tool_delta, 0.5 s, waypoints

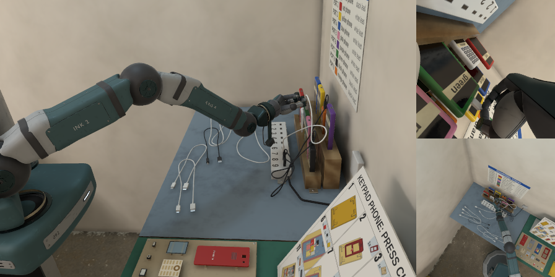R 275 414 1002, 98 -17 -7, 7 0 100, 0, tips 16 37 107, 19 50 109, 7 45 63. Base. Camera 606, -5 46 89, 99 11 0

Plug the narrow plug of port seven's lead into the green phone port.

R503500500500501499511t502491500i498516499m499498510 B500500500
